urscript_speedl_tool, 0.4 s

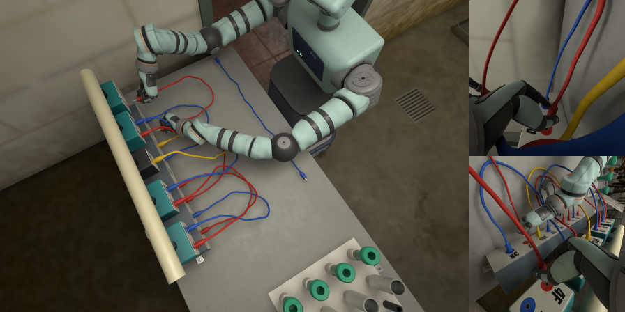R -328 714 464, -72 69 -7, 45 39 -80, 3, tips 14 28 105, 13 50 105, 6 38 52. L -293 866 427, -69 71 -11, 47 33 -82, 4, tips 13 -26 104, 14 -48 105, 5 -38 53. Base. Camera 912, -2 94 34, 100 2 0

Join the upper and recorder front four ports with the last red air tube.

speedl(in_tool([-0.019, 0.001, 0.015, 0.00, 0.00, 0.00]), a=5) # right
rq_move(255) # right
set_thumb([0.000, 0.000, 0.000]) # right
set_index([0.000, 0.000, 0.000]) # right
set_middle([0.000, 0.000, 0.000]) # right
speedl(in_tool([-0.017, -0.005, 0.014, 0.00, 0.00, 0.00]), a=5) # left
rq_move(255) # left
set_thumb([0.000, 0.000, 0.000]) # left
set_index([0.000, 0.000, 0.000]) # left
set_middle([0.000, 0.000, 0.000]) # left
set_base([0.000, 0.000, 0.000])
